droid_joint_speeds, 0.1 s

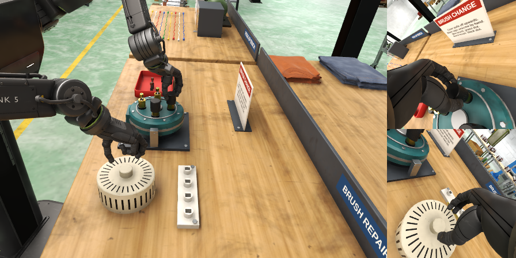R joints 116 56 -124 117 79 -40 31, 506 -174 999, 0 0 -100, 82 58 0, 46, tips 12 10 104, 20 68 105, 6 69 105, -9 33 56, -18 32 50. L joints 125 10 -136 95 98 -78 135, 542 124 1016, 0 0 -100, -43 -90 0, 28, tips 12 -18 105, 20 -58 105, 5 -58 105, -8 -34 55, -18 -32 50. Torso joints 727. Base. Camera 731 -655 1435, -12 82 -56, 98 19 7

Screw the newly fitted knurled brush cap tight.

[0.00, 0.00, 0.00, 0.01, -0.01, 0.00, 0.01, 0.44, 0.000, 0.000, 0.000, 0.000, 0.000, 0.000, 0.000, 0.000, 0.000, 0.000, 0.000, 0.000, 0.000, 0.000, 0.000, 0.06, -0.10, -0.12, -0.01, 0.10, 0.08, 0.01, 0.86, 0.002, -0.040, -0.009, -0.005, 0.018, -0.005, 0.000, 0.014, -0.005, 0.000, 0.000, 0.000, 0.000, 0.000, 0.000, 0.001, 0.000, 0.000, 0.00]
